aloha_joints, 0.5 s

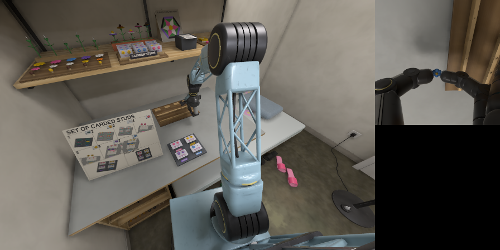R joints 2 30 2 101 0 45 -16, 743 -9 847, 7 2 -100, 97 25 7, 12, tips 0 -20 158, 30 116 164, 0 15 159, -30 114 166. Torso joints 344. Base. Camera 18 186 1496, 67 -15 -72, -22 -98 0
[0.040, 0.527, 0.027, 1.760, 0.005, 0.786, -0.271, 0.08, 0.000, -0.020, 0.158, 0.030, 0.116, 0.164, 0.000, 0.015, 0.159, -0.030, 0.114, 0.166, 0.344, 0.000, 0.000, 0.000]

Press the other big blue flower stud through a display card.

[0.026, 0.339, 0.030, 2.063, 0.011, 0.670, -0.240, 0.06, 0.000, -0.018, 0.157, 0.030, 0.119, 0.163, 0.000, 0.014, 0.160, -0.030, 0.115, 0.165, 0.344, 0.000, 0.000, 0.000]
